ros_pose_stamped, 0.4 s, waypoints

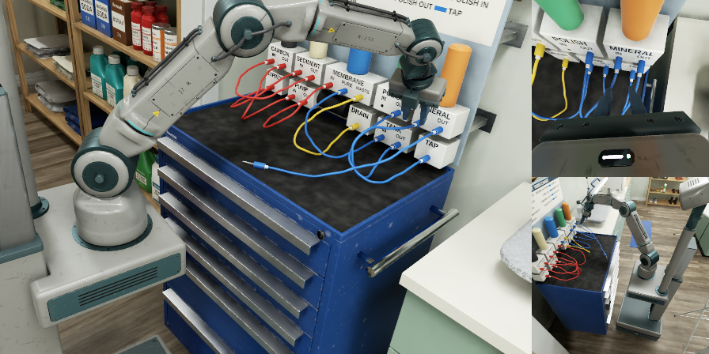R 707 -228 165, 47 18 -86, 37 -93 1, 29. Base. Camera -207 -839 588, 54 67 -51, 81 -58 8
pose: {position: {x: 0.7067, y: -0.2275, z: 0.1646}, orientation: {x: -0.948, y: -0.183, z: -0.258, w: 0.047}}
gripper: {position: 0.0294}
base: {forward: 0.0000, left: 0.0000, turn_left: 0.000}

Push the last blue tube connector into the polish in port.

pose: {position: {x: 0.6274, y: -0.1810, z: 0.1595}, orientation: {x: -0.877, y: -0.403, z: -0.238, w: 0.108}}
